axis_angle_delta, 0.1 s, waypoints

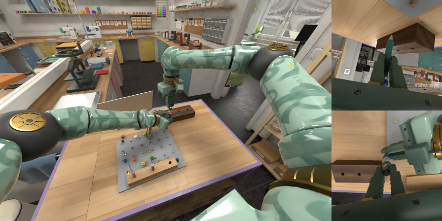R 522 -243 216, 0 0 -100, -14 99 0, 13. L 520 -241 114, 28 -77 -57, 94 33 0, 10. Base. Head -25 41. Camera 137 -36 551, 69 -32 -65, -43 -90 0

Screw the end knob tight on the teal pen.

right position: 0.0 0.0 0.1; rotation: -0.01 -0.02 -1.00 26.0; gripper: 0.0
left position: 0.0 -0.1 -0.1; rotation: 0.18 0.58 0.80 0.1; gripper: 0.0
base: 0.0 0.1 0.0
head: 0.3 0.0
